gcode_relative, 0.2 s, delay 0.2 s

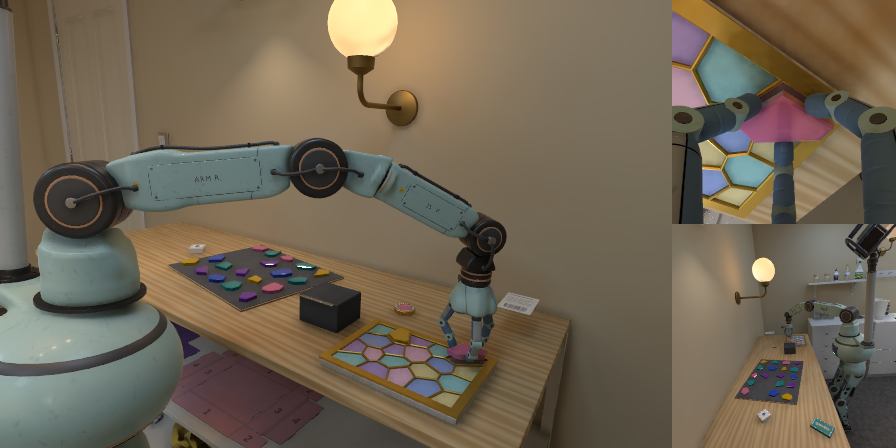R 498 -485 44, 4 2 -100, 4 -100 -2, 41, tips 0 -29 146, 24 14 146, -25 14 146. Base. Camera -320 -722 493, 79 57 -23, 59 -81 2

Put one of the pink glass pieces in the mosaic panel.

G91 G1 X0.0 Y0.1 Z-0.5 A0.0 B0.0 C0.0 S26.0
M100 (thumb) 0.0 -1.3 0.4
M100 (index) 2.7 2.1 2.1
M100 (middle) -2.4 1.3 1.2
